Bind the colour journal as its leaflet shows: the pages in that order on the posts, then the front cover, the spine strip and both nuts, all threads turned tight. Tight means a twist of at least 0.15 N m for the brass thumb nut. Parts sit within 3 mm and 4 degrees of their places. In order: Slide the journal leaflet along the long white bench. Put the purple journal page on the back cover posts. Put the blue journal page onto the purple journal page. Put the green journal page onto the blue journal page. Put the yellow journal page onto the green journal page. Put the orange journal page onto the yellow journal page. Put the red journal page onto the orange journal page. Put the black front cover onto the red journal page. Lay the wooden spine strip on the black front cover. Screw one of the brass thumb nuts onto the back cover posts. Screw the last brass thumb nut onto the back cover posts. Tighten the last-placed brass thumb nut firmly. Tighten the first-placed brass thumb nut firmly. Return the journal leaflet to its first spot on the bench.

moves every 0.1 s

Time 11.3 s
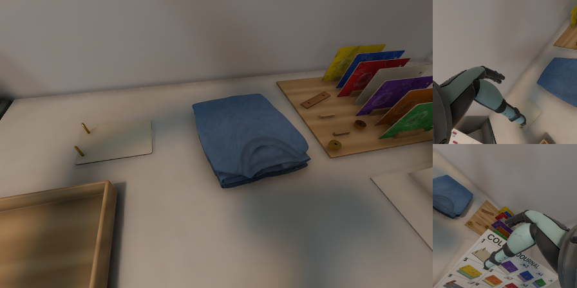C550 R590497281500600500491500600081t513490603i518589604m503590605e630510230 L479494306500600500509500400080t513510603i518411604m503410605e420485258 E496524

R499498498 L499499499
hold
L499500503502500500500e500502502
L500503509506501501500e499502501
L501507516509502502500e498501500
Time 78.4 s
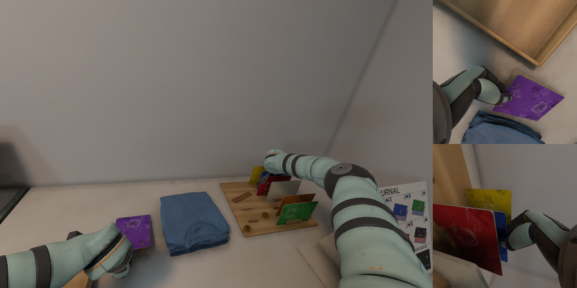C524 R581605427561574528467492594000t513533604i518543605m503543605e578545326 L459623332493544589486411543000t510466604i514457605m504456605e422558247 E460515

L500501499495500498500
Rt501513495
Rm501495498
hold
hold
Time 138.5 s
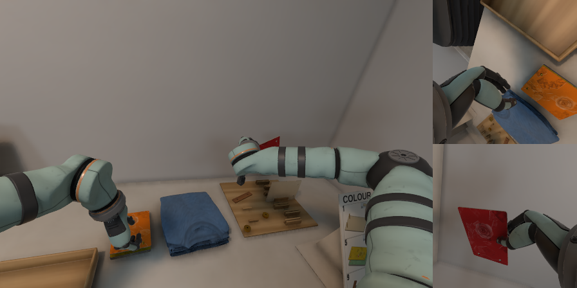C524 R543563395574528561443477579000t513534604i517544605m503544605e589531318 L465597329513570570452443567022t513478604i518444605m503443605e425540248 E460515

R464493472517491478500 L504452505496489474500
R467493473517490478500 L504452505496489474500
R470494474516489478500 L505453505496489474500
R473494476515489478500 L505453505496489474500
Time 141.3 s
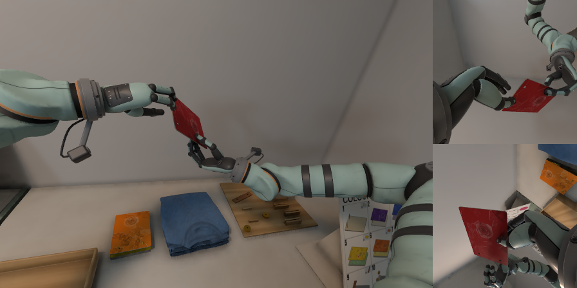C524 R494543354434426514428568513000t513534604i517544605m503544605e599530309 L479524343543539582422562511015t513475604i518447605m503447605e419542245 E460515

L511504512500497503500t500497500i500504500m500505500
L508504510t499497500i500504500
Rt500513495i500491496 L504502506t499497500i500504500m500505500
L501500501t500497500i500504500m500505500
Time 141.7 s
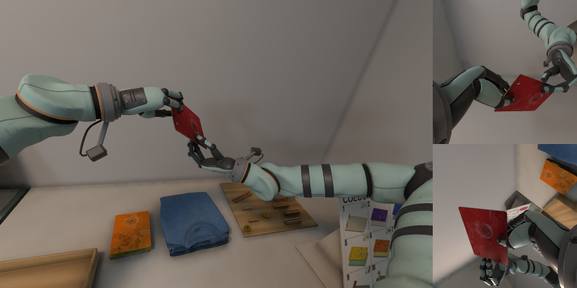C524 R494543354434426514428568513000t513534604i518544605m503544605e599530309 L482526347541539582421560510007t513472604i518452605m503452605e424541248 E460515

Lt500497500i500504500m500505500
Lt500496500i500504500m500505500
L500498498i500505500
hold
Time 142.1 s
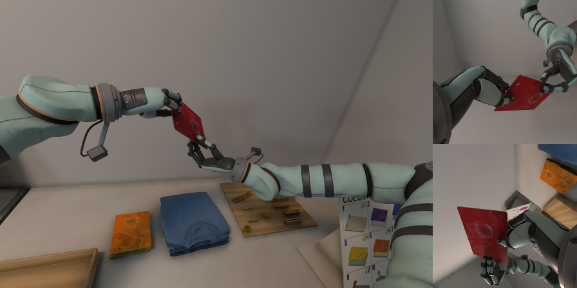C524 R494543354434426514428568513000t513534604i518544605m503544605e599530309 L482526347540539583421560510001t513469604i518455605m503456606e424541248 E460515

Lt501496499i500502499m500502499
Lt501490496i499505497m500503498
Lt502486494i499507496m501505497
hold
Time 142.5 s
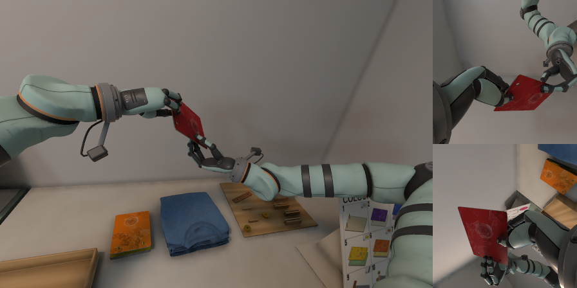C524 R494543354434426514428568513000t513534604i518544605m503543605e599530309 L482526347540539583421560510000t513467604i518457604m503457605e425541248 E460515

Lt501487495i499508497m501506497
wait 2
Rt500507498i499496498m500498499
R500497498t500501500i500499500m500499500 L500497497
R501497498t500499500i500501500m500501500 L500496497
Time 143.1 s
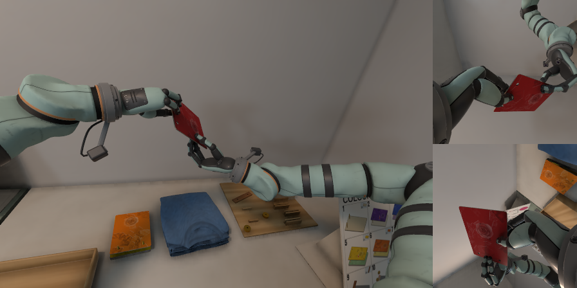C524 R494543354434426514428568513000t513533604i518545605m503544605e599530309 L482526347540539583421560510000t513467604i517458605m504457605e425541248 E460515

R502499498t500499500i500501500m500502500
R508505496t500498500i500502500m500503500 L497500497501501502500
R515513495t500498500i500503500m500503500 L493506495503503504500
R521520496499501502500t500492500i500509500m500509500 L486518491507507510500
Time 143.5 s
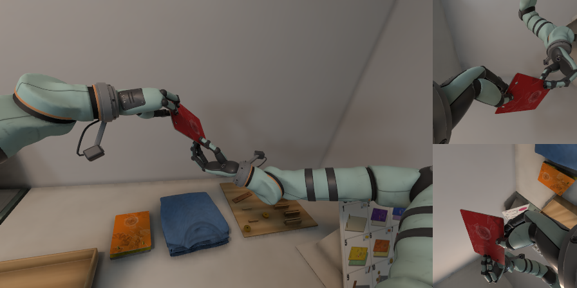C524 R498546353434426514428568513003t513531605i518547606m503546605e601531308 L480527347541539582419558513000t513467604i517457605m504458605e424542248 E460515

R525523498497503504500t500493500i500507500 L479529488511510516500
R525520504493507510500i499506500 L474536485513512519500
R525516509489511515500 L471541482513512522500m499502499
R525513513487513518500 L472543479512511524500m500504498
